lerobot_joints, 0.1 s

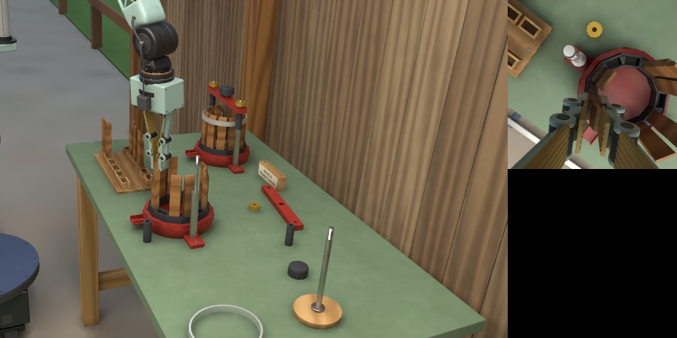R joints -12 51 98 8 30 -92, 827 192 167, 0 7 -100, 99 12 1, 13. Torso joints 239. Base. Camera 1955 -820 832, -57 72 -40, 76 65 9
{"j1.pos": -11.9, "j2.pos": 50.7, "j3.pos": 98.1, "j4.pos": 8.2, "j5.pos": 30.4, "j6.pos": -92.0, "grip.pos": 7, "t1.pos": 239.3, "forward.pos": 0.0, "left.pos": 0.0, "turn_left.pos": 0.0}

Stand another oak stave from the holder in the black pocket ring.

{"j1.pos": -11.8, "j2.pos": 50.8, "j3.pos": 98.2, "j4.pos": 8.0, "j5.pos": 30.2, "j6.pos": -92.1, "grip.pos": 0, "t1.pos": 239.2, "forward.pos": 0.0, "left.pos": 0.0, "turn_left.pos": 0.0}
